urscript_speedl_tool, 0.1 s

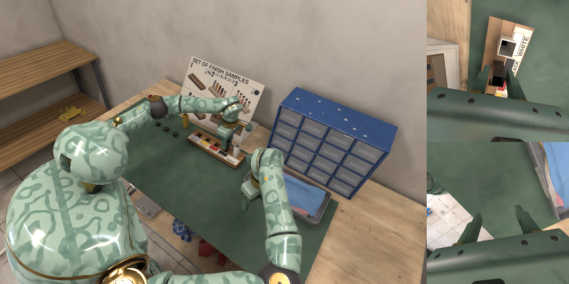R 168 723 426, -1 100 0, 85 1 53, 66. L 97 805 766, 0 100 0, -59 0 -81, 33. Base. Camera 884, 3 72 69, 100 -5 0

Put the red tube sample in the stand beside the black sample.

speedl(in_tool([0.000, 0.000, 0.000, 0.00, 0.00, 0.00]), a=5) # right
rq_move(101) # right
speedl(in_tool([-0.011, -0.005, -0.146, 0.00, 0.00, 0.00]), a=5) # left
rq_move(171) # left
set_base([0.000, 0.000, 0.00])
